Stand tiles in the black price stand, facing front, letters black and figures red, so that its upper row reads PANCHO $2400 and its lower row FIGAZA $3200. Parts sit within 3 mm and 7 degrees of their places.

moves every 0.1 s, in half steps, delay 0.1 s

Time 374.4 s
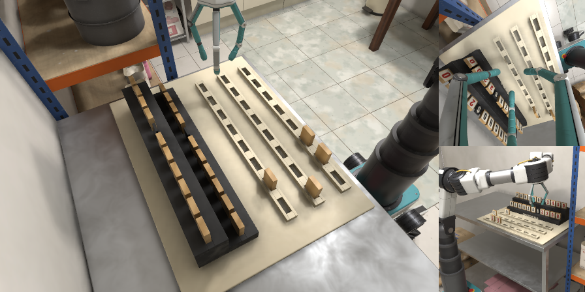C555 R495616396496600494585500448063t500463700i533519700m467519699e539543480

hold
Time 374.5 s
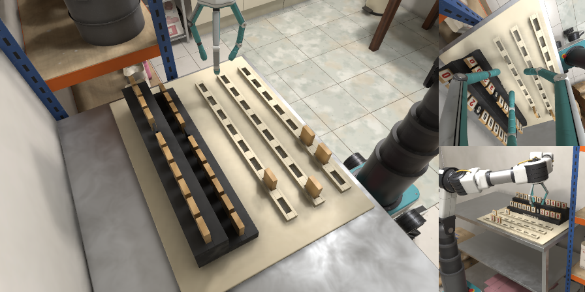C555 R495616396496600494585500448063t500463700i533519700m467519699e539543480

done
